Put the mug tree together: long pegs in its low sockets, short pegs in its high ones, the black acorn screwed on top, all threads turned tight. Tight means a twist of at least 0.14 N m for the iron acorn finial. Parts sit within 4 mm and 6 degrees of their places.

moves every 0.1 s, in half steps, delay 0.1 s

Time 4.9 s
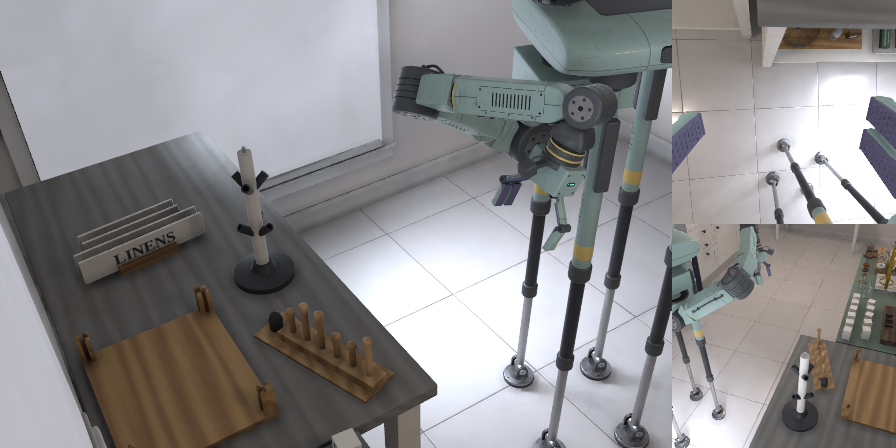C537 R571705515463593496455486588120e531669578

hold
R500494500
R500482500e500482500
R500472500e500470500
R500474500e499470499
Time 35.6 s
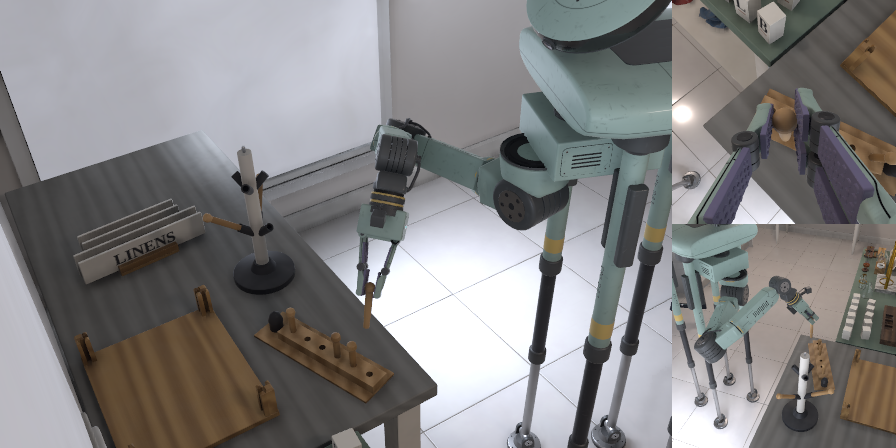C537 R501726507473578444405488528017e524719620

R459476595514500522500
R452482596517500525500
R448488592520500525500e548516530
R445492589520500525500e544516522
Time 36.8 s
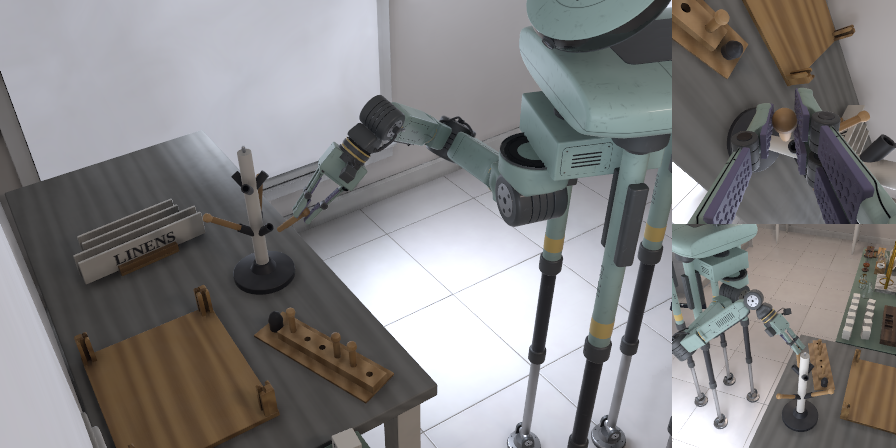C537 R469720559431567473429431511017e555729636

R484510512504500507500
R494504503
hold
hold
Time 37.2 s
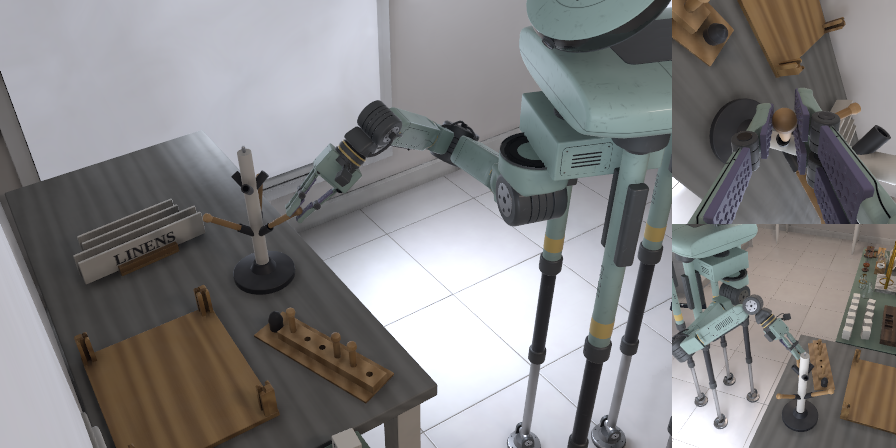C537 R466722561428564475432427509017e557733636

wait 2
R500502503500500497500
R498504504
R496506504499500499500
R494506505
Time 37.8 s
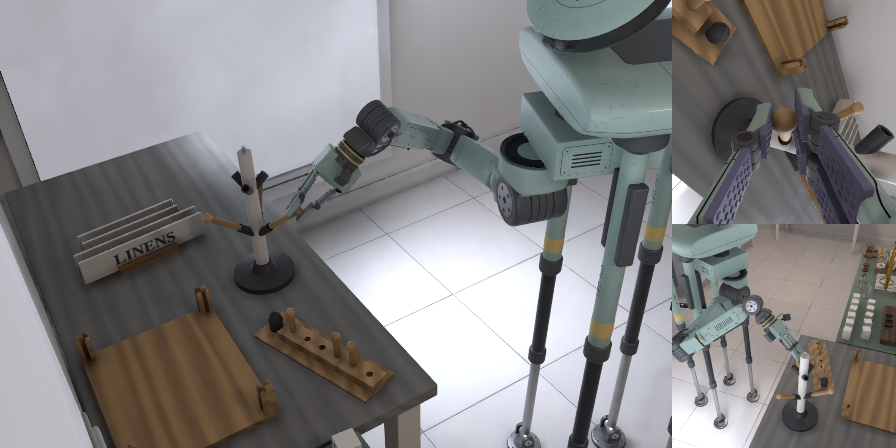C537 R466722562428565475431428509017e557732636

R494506505
R494506505
R493506504
R493506504
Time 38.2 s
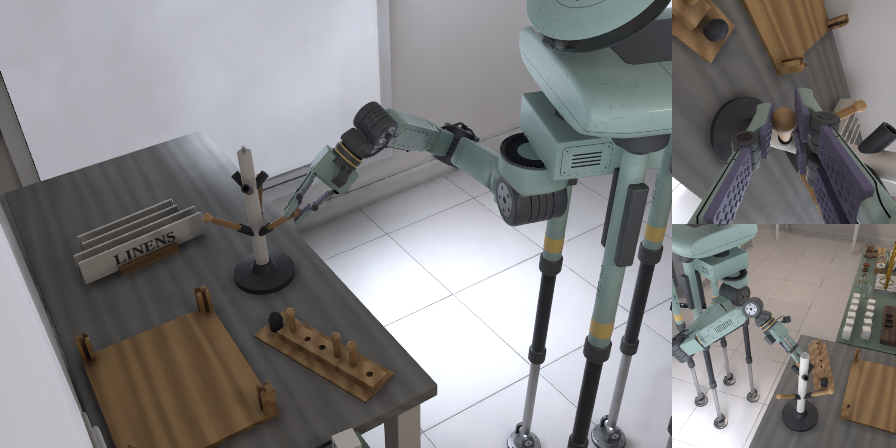C537 R465724563428565475431428509017e558734636

R493506504
R494506505
R494506505
R494506505
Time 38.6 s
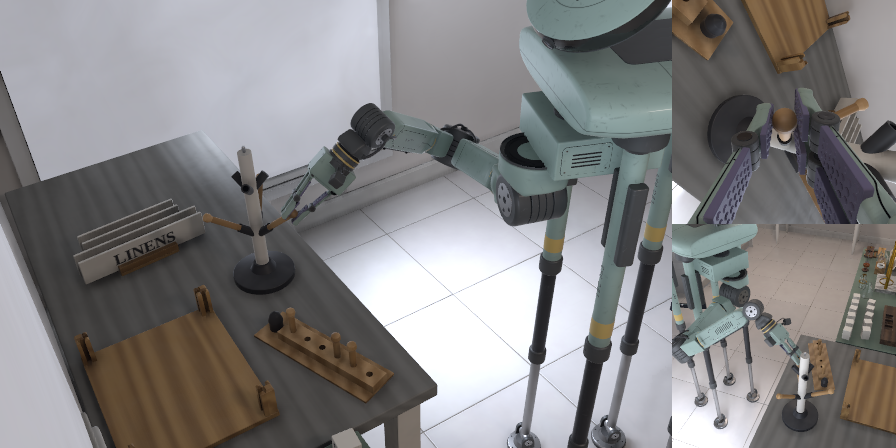C537 R463725564428565475431428509017e558735636

R493506504
R494506503
R494506503
R494506505
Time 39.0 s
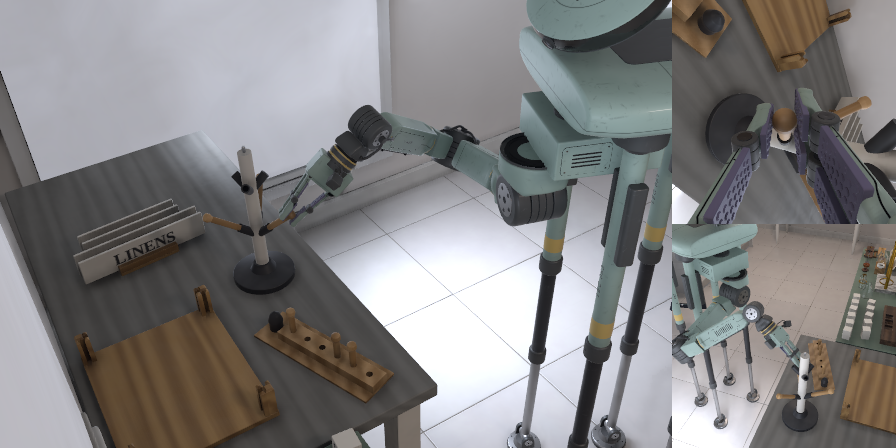C537 R462727565429565475431428509017e558736635

hold
hold
R499500499
hold
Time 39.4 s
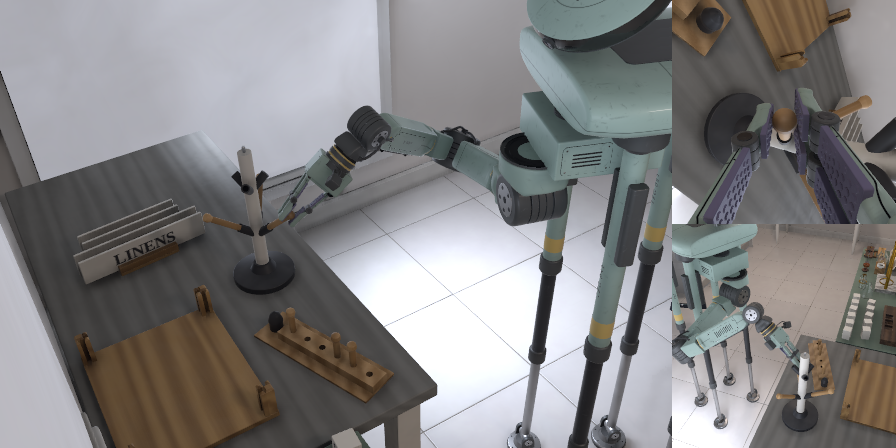C537 R462727565428565474431428509017e558737635

hold
hold
R500500500500500500510
hold
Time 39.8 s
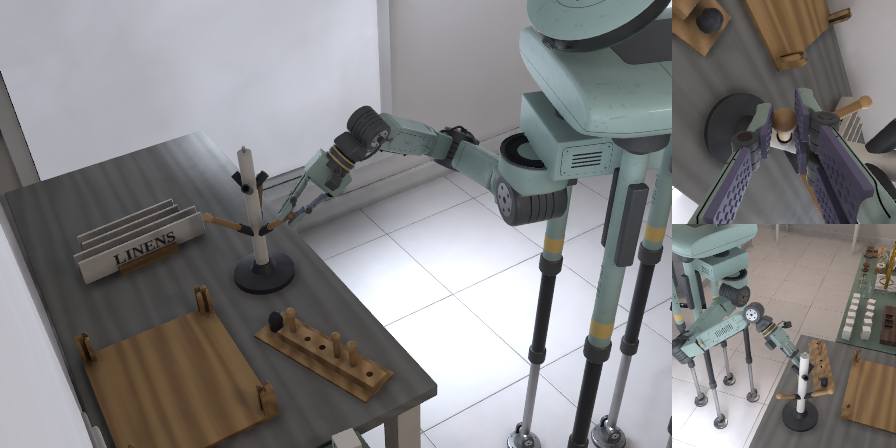C537 R462727565429565475431428509017e558736635

hold
hold
hold
R516486499
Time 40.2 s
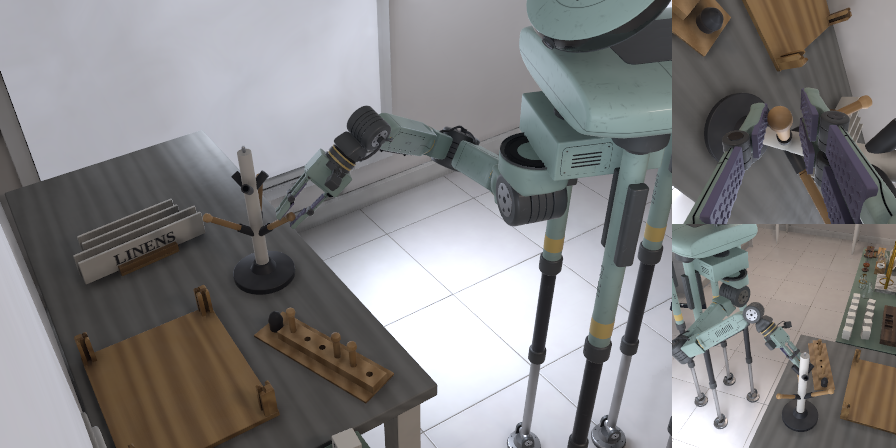C537 R461727565429565475431428509027e558736635

R536468498
R543460485490506495500
R537468469478512490500
R525482453468514488500
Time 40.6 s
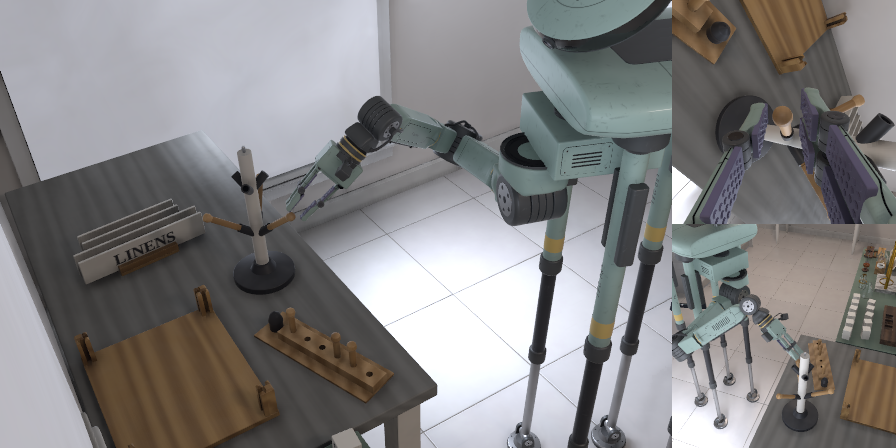C537 R468721563429565474430430515027e559733636

R514498444467516487500
R506512441467516487500
R500522441467514487500
R495528446467514487500
